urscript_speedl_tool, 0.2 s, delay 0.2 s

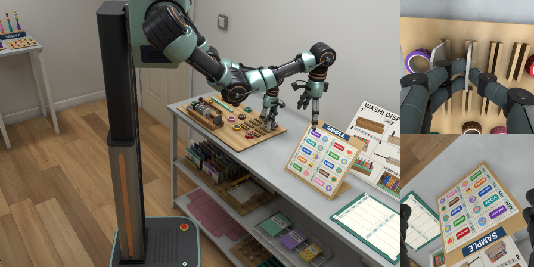R 425 637 1125, 0 100 0, -5 0 100, 126, tips 0 -75 146, 12 74 147, -12 74 147. L 365 876 1479, 0 100 0, -79 0 -61, 0, tips 0 9 146, 12 -8 147, -12 -8 147. Base. Camera 943, 2 55 84, 100 -4 0

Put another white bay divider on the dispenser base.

speedl(in_tool([0.000, 0.000, 0.000, 0.00, 0.00, 0.00]), a=5) # right
rq_move(0) # right
set_thumb([0.000, 0.000, 0.000]) # right
set_index([0.000, 0.000, 0.000]) # right
set_middle([0.000, 0.000, 0.000]) # right
speedl(in_tool([-0.002, -0.001, -0.033, 0.00, 0.00, 0.00]), a=5) # left
rq_move(255) # left
set_thumb([0.000, -0.027, -0.019]) # left
set_index([0.000, 0.028, -0.014]) # left
set_middle([0.000, 0.026, -0.015]) # left
set_base([0.000, 0.000, 0.00])
